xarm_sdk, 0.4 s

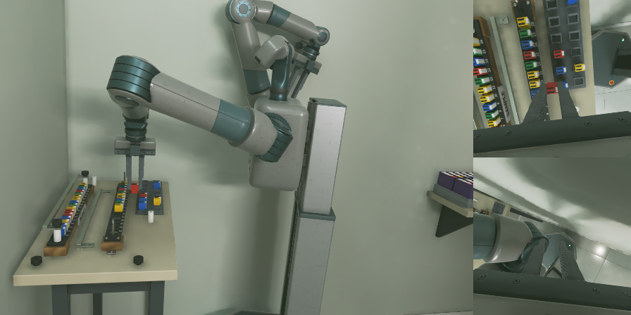R -7 -304 416, 33 -6 -94, -83 -50 -26, 30. L 510 131 95, 3 -9 -100, -96 -28 0, 24. Base. Camera 106 1353 545, 5 -97 -25, -99 -8 9
right.set_servo_cartesian([-7.3, -304.0, 416.1, -164.5, -12.1, -62.4])
right.set_gripper_position(202)
left.set_servo_cartesian([510.2, 131.1, 95.4, -179.9, -5.5, -73.7])
left.set_gripper_position(158)
base.move(0.0, 0.0, 0.0)

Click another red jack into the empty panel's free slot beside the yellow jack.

right.set_servo_cartesian([-7.3, -303.3, 416.3, -164.6, -12.1, -62.5])
left.set_servo_cartesian([526.8, 232.2, 87.3, -180.0, -7.6, -73.8])
left.set_gripper_position(0)
base.move(-0.1, 0.0, 0.0)
